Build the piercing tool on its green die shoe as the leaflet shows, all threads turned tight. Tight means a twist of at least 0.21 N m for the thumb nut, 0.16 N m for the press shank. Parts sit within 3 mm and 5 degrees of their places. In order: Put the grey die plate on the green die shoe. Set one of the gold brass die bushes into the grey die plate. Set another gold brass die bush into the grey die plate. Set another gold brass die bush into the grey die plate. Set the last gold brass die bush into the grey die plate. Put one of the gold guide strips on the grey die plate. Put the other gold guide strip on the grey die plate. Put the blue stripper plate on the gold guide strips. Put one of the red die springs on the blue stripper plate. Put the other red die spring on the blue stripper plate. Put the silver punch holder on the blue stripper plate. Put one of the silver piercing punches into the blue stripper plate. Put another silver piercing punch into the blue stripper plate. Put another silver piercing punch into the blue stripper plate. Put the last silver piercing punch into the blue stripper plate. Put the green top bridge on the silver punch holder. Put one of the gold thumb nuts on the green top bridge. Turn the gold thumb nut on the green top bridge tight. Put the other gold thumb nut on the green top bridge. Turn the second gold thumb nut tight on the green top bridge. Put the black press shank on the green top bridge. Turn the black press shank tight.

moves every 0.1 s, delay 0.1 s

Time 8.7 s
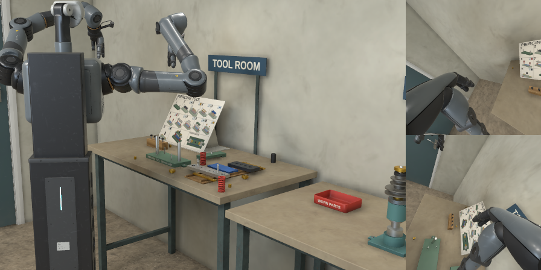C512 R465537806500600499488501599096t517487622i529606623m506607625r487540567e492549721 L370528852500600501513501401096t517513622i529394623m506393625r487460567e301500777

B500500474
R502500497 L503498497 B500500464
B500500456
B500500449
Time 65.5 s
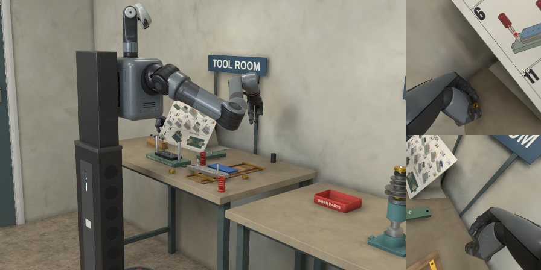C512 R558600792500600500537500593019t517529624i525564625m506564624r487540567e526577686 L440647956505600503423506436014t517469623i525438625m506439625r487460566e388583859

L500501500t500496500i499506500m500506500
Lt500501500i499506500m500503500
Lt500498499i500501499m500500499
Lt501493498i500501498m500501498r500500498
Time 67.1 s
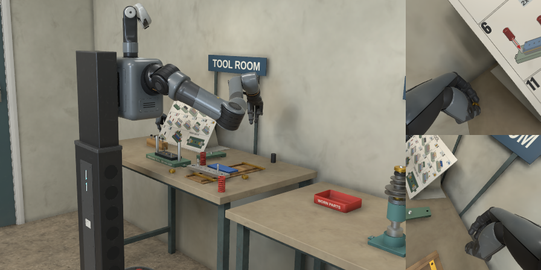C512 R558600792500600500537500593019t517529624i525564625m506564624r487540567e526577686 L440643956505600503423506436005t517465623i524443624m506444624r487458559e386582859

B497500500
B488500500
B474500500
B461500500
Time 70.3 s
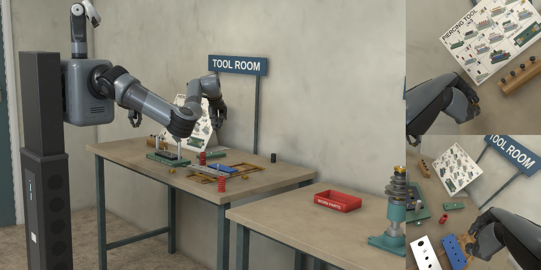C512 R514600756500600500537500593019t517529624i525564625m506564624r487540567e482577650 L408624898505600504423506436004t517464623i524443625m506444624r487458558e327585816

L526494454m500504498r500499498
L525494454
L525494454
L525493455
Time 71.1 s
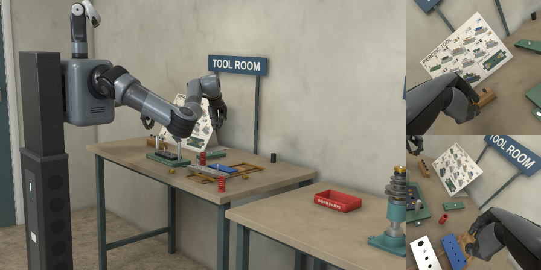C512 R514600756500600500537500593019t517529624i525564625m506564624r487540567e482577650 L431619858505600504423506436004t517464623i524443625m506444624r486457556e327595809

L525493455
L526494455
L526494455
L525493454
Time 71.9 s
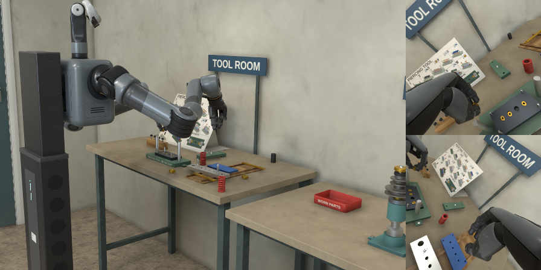C512 R514600756500600500537500593019t517529624i525564625m506564624r487540567e482577650 L453614818505600504423506436004t517464623i524443625m506444624r486457556e347603805

L520526465e514507490
L513537476
L507542486t500495499m500503499
L503535494
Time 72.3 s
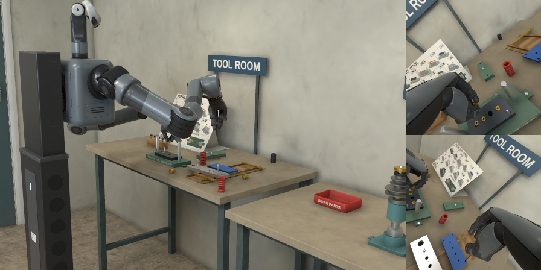C512 R514600756500600500537500593019t517529624i525564625m506564624r487540567e482577650 L461627805505600504423506436004t517464623i524443625m506444624r486457556e354606800

L500523498r500500501
L500512499t500496499m500502499
L500506500i500502499r500501502
hold
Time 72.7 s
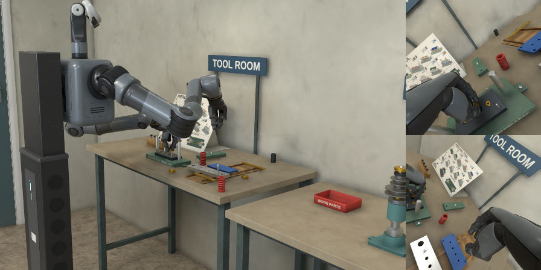C512 R514600756500600500537500593019t517529624i525564625m506564624r487540567e482577650 L462636804505600503423506437004t517465623i524443625m506444624r486457557e352608797

hold
hold
hold
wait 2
L499504500
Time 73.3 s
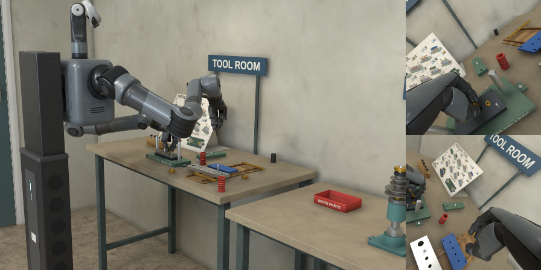C512 R514600756500600500537500593019t517529624i525564625m506564624r487540567e482577650 L461636804505600503423506437005t517465623i524443624m506444624r487458558e352608797

L498508500
L498508500
L499506500
L500504500
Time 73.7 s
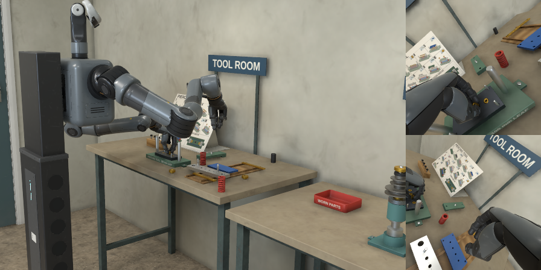C512 R514600756500600500537500593019t517529624i525564625m506564624r487540567e482577650 L461639804505600503423506437005t517465623i524443624m506444624r487458558e351609796

hold
hold
L500500500500501500500t500497499m500502499
L500500500500502500500t500499500i500501500m500501500
L500499500500501500500t500501500i500499500m500499500
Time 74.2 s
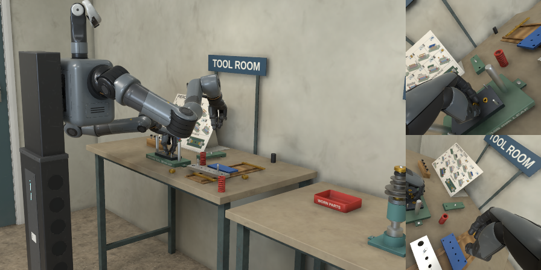C512 R514600756500600500537500593019t517529624i525564625m506564624r487540567e482577650 L461640804505600503423506437005t517465623i524443624m506444624r487458558e350609796

L500499500500499500500t500501500i500498500m500498500
L500499500500498500500t500502500i500498500m500498500
Lt500503500i500497500m500497500
Lt500505500i500495500m500494500r500500501
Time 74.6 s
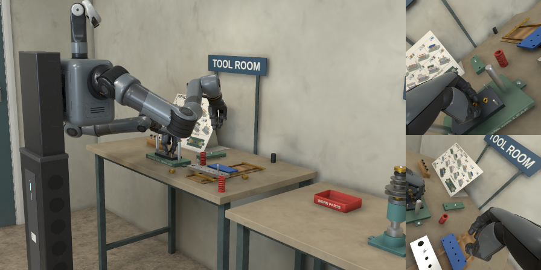C512 R514600756500600500537500593019t517529624i525564625m506564624r487540567e482577650 L461640804505600503423506437008t517466623i525441624m506442625r487458558e350609796

Lt500503500r500501504
Lr500502506
R501496500t500499500i500501500m500501501 L500495500r500501506
R504487501500501500500 L499484500i500499500r500501504
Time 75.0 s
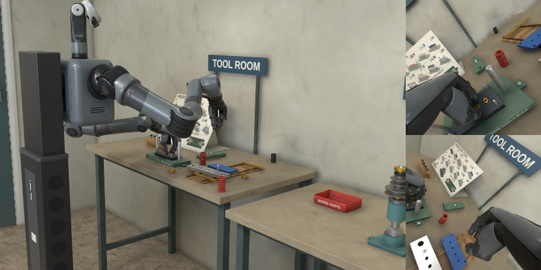C512 R514600756500600500537500593019t517529624i525564625m506564624r487540567e482577650 L461640804505600503423506436017t517470623i525437624m506436625r487459562e351609796

R511486504500504500500m500501500 L498471503500501500500e503494509
R524500509501508499500t500499500 L495460510500502500500r500500501e502491515
R534515514501510499500 L489457518500504501500r500500501
R538524516501512499500 L483462528499506501500
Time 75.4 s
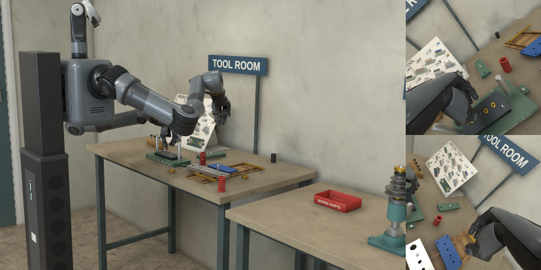C512 R519597758501600500543500590020t517528624i525565625m506565625r487540567e483576654 L460628806505600503422506437018t517470623i525436624m506436625r487460566e351606800

R539526515502512499500 L479469535499507501500
R539527515502512499500 L475476540500508501500
R539526515502513498500 L474480542500508501500
R539527515501513498500 L473482542499509501500
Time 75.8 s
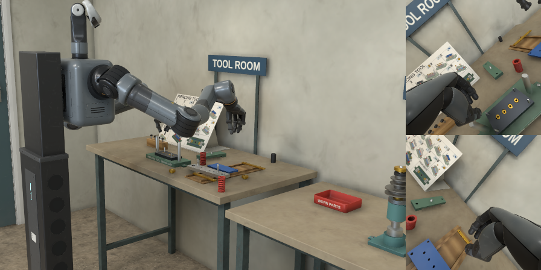C512 R536608765501600502558498581021t517528624i525565625m506565625r487540567e484579664 L451614820504600502416505446018t517470623i525436624m506436625r487460567e344601807

R538529514501512498500 L474482542499509501500
R536532513502511498500 L474482542500508501500
R530536511501509499500 L474482543500508501500
R521540507501506499500 L474481542499509501500
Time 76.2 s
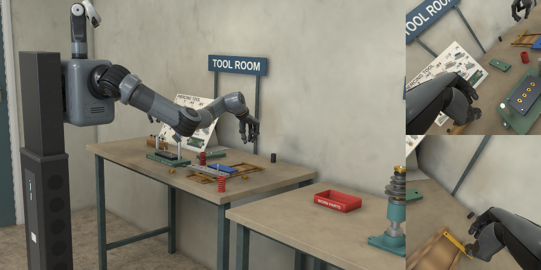C512 R553621771503600503572496570021t517528624i525565625m506565625r487540567e484581678 L439606838503600501410503457018t517470623i525436624m506436625r487460567e334593813

R512538505501504498500 L473481542499509501500
R505529502 L473482542500508501500
R502518501 L474484541500508502500
R500510500 L475488540500508502500
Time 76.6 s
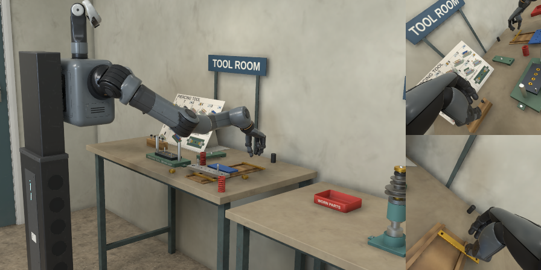C512 R559636773504600503576495565021t517528624i525565625m506565625r487540567e482584686 L427598857502600500405502470018t517470623i525436624m506436625r487460567e328586817

R500505500 L480496533500507501500
L488508519500504500500
L495514507
L499510501
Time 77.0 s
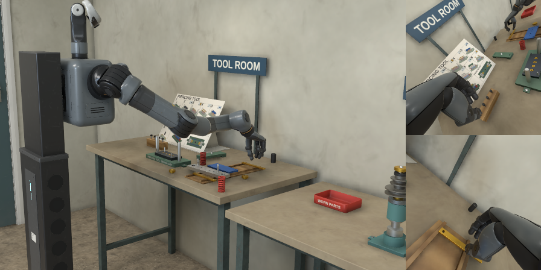C512 R559639773505600503576494565021t517528624i525565625m506565625r487540567e481584687 L419596871500600500402500479018t517470623i525436624m506436625r487460567e327581819

L500504500
hold
hold
hold
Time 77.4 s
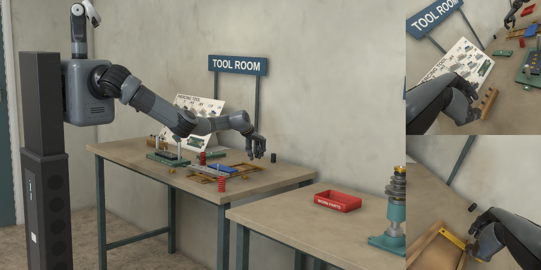C512 R559639773505600503576494565021t517528624i525565625m506565625r487540567e481584687 L418599871500600500402500479018t517470623i525436624m506436625r487460567e327582819

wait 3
R496509504500501501500
R493518507
R493521506
R496519504t500504500i500496500m500497500
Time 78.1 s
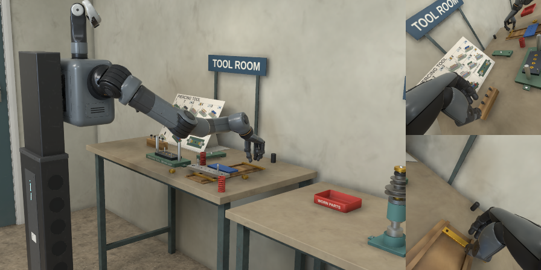C512 R557643775504600503577495564021t517528624i525565625m506565625r487540567e480585689 L419599871500600500402500479018t517470623i525436624m506436625r487460567e327582819

R499512501t500506500i499494500m500495500
R500505501i499493500m500495500
R500502500t500505500i499493500m500495500
R500501500t500501500i500497500m500495500
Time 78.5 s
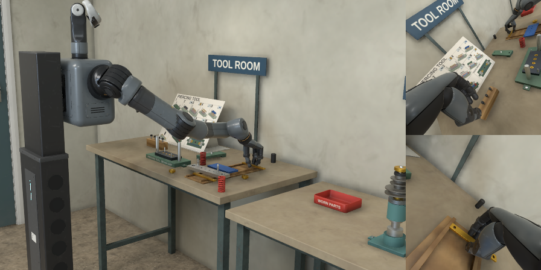C512 R556648776504600503577495564012t517532624i525560625m506561625r487540567e479587691 L419599871500600500402500479018t517470623i525436624m506436625r487460567e327582819

Ri500499499m500495500
Rt501506498i500495498m500499499
Rt501513496i499492498m500497498r500500498
Rt502519494i499490497m500495497r500500497
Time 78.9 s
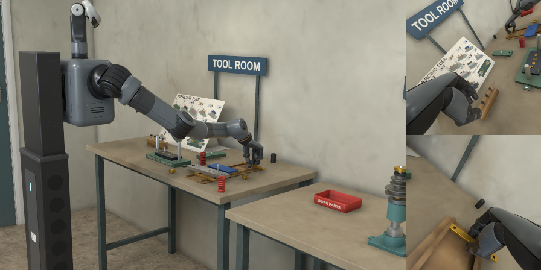C512 R556648776504600503576495564010t516532624i524558625m506558625r487540567e479587691 L418599871500600500402500479018t517470623i525436624m506436625r487460567e327582819

Rm500494497
Ri499490496m500493497r500500497
R500501500r500500497
hold
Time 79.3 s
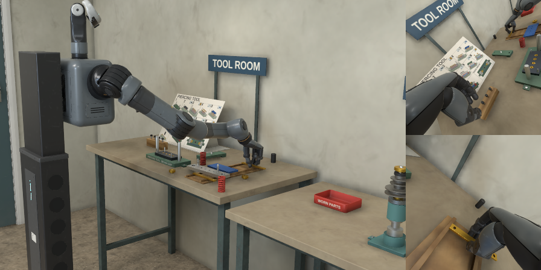C512 R556649776504600503576495564008t516534624i524557625m506558624r487540563e479587691 L418599871500600500402500479018t517470623i525436624m506436625r487460567e327582819

Rr500500497
R500502500
hold
Rr500501498
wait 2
R500500500r500501498
R500496500
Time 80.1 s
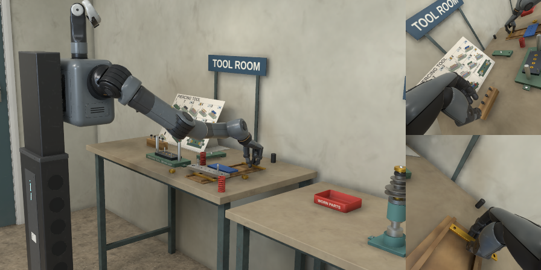C512 R556649776504600503576495564008t516533624i524557625m506558624r487541558e479587691 L418599871500600500402500479018t517470623i525436624m506436625r487460567e327582819

R499485500
R498473501
R491464504e507493487
R481460507
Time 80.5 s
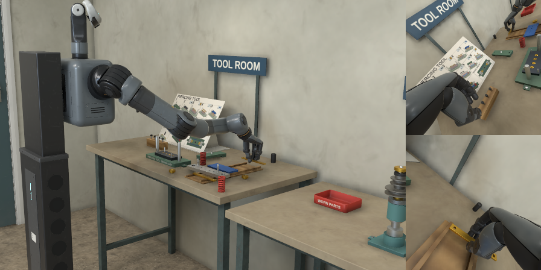C512 R556641776504600503577495564008t516533624i524557625m506558624r487542556e480586689 L419599871500600500402500479018t517470623i525436624m506436625r487460567e327582819

R469468511500501501500
R459480516
R454490519
R452495519
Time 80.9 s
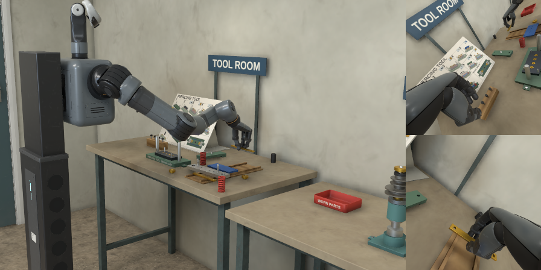C512 R541629782504600503577495563008t516533624i524557625m506558624r487542556e480586684 L419599871500600500402500479018t517470623i525436624m506436625r487460567e327582819

R451498519500500501500
R452499518
R452498518499500501500t504517495r500501500e492508509
R452498519499501501500e492506511
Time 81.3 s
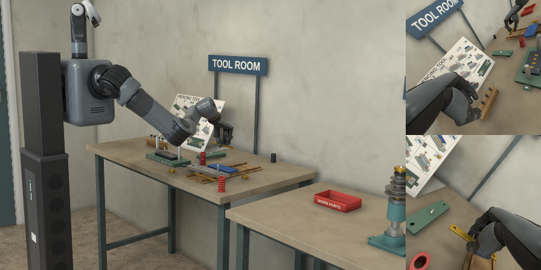C512 R520628790503600503577496563008t516533624i524557625m506558624r487542556e476592685 L419599871500600500402500479018t517470623i525436624m506436625r487460567e327582819

R452498519
R452499519500500501500
R452499518
R452498519500500501500
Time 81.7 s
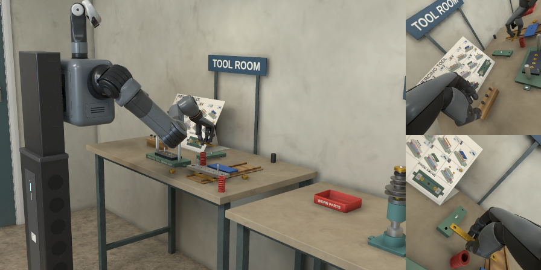C512 R499627798502600503578497562008t517533624i524558625m506558624r486543556e471595691 L419599871500600500402500479018t517470623i525436624m506436625r487460567e327582819

R452498519
R452498519499501501500e487502521
R452498518
R454499518500500501500e490497521
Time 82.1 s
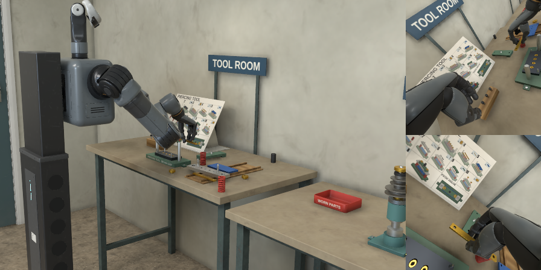C512 R478626806501600502579498562008t517533624i524558625m506558624r486543556e465598699 L419599871500600500402500479018t517470623i525436624m506436625r487460567e327582819

R458508516e500490518
R466518513500500501500e503490514
R481521508e499497508
R493518503
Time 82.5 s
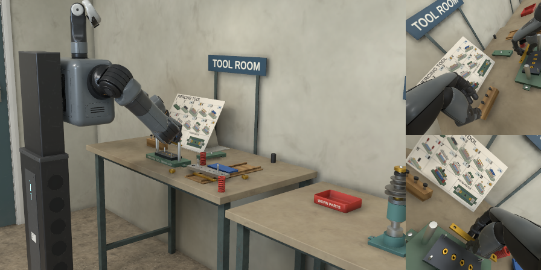C512 R461631812500600502579499562008t517533624i524558625m506558624r486543556e463595707 L418599871500600500402500479018t517470623i525436624m506436625r487460567e327582819

R499511500
R500505499
hold
hold
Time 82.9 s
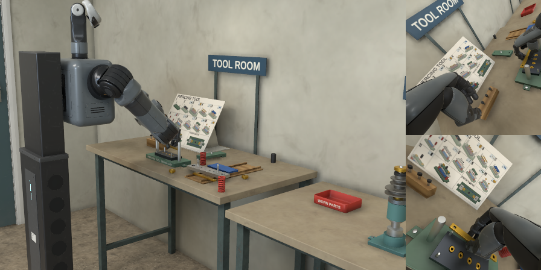C512 R460635813500600502579499562008t517533624i524558625m506558624r486543556e462596708 L419599871500600500402500479018t517470623i525436624m506436625r487460567e327582819

hold
hold
Rt502517494
R500499499
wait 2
R500499500
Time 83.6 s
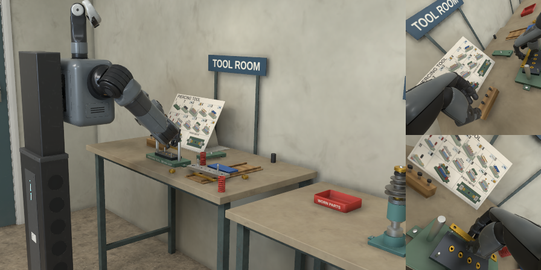C512 R460635812500600502579499562008t517534624i524558625m506558624r486543556e462596707 L419599871500600500402500479018t517470623i525436624m506436625r487460567e327582819

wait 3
R501502499499499499500
R501505498498497498500
R501507498498498499500
R500507499
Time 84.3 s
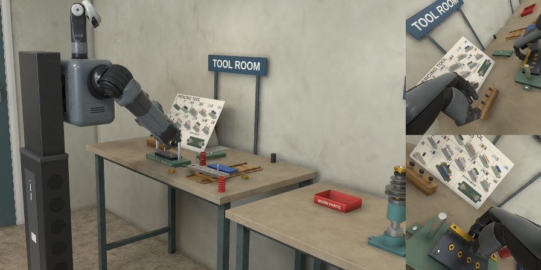C512 R460636812502600500577499564008t517534624i524558625m506558624r486543556e462596707 L418599871500600500402500479018t517470623i525436624m506436625r487460567e327582819

R500505500
hold
hold
hold
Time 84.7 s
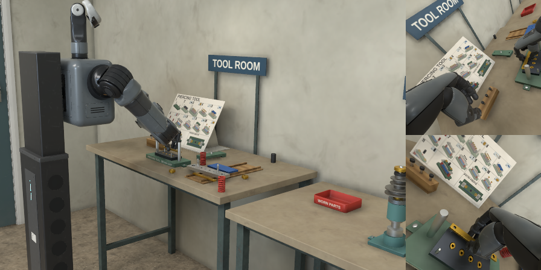C512 R460638812501600500577499564008t517534624i524558625m506558624r486543556e462596707 L418599871500600500402500479018t517470623i525436624m506436625r487460567e327582819

R500504500
R500508500t501513496i499493498m500495498
R500507499t500504499i500498499m500498499
Rt500499500i500501500m500501500
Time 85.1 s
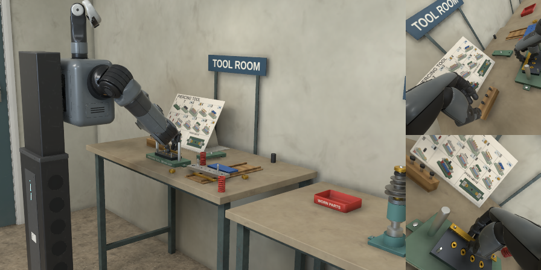C512 R460640812501600500577499564008t516534624i524558625m506558625r486543556e461596707 L418599871500600500402500479018t517470623i525436624m506436625r487460567e327582819

R500500500t500499500i500501500m500501500
R500499500t500498500i500502500m500502500
Rt500498500i500502500m500502500
Rt500495500i501507500m500505500r500499502
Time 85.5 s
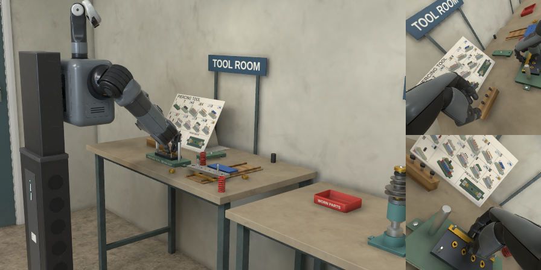C512 R460641812501600500577499564012t516531624i525560625m506560625r486543556e461597707 L418599871500600500402500479018t517470623i525436624m506436625r487460567e327582819

Rt500497500i501506500r500499505
Rr500497507
R500497500i500501500r500498507
R500486499r500499505
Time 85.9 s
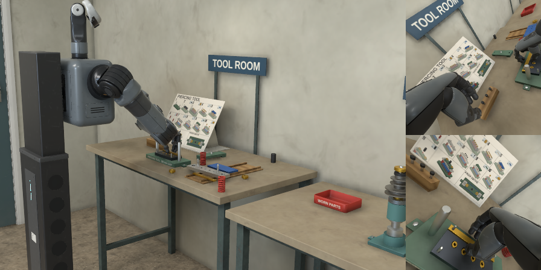C512 R460640812501600500577499564021t516528624i525566625m506565625r487541562e461597707 L418599871500600500402500479018t517470623i525436624m506436625r487460567e327582819

R501473498t501502500i500498500m500499500r500500503
R503460492e511492498
R506454484r500500501e515491492
R513460471e517496481
